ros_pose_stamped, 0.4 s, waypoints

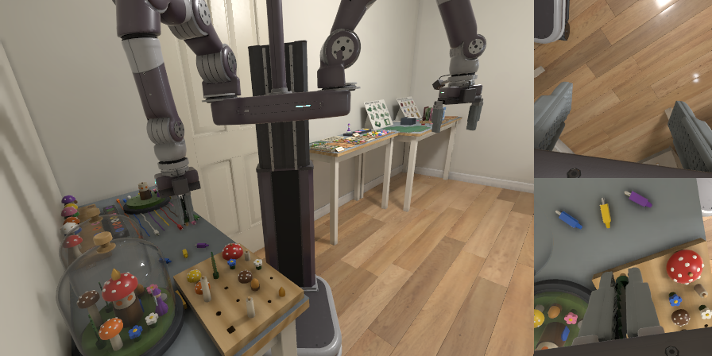R 347 -251 922, 0 1 -100, -56 83 0, 13. L 68 547 1056, 0 0 -100, 0 100 0, 94. Base. Camera 879 25 1199, -94 -10 -32, -8 99 -8
right_pose: {position: {x: 0.3467, y: -0.2505, z: 0.9219}, orientation: {x: -0.291, y: 0.957, z: 0.003, w: 0.002}}
right_gripper: {position: 0.0129}
left_pose: {position: {x: 0.0684, y: 0.5471, z: 1.0563}, orientation: {x: 0.000, y: -1.000, z: 0.002, w: 0.000}}
left_gripper: {position: 0.0940}
base: {forward: 0.0000, left: 0.0000, turn_left: 0.000}

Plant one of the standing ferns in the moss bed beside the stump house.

right_pose: {position: {x: 0.2375, y: -0.3615, z: 0.9266}, orientation: {x: -0.289, y: 0.957, z: 0.001, w: -0.001}}
right_gripper: {position: 0.0099}
left_pose: {position: {x: 0.0680, y: 0.5466, z: 1.0570}, orientation: {x: 0.000, y: -1.000, z: 0.000, w: 0.000}}
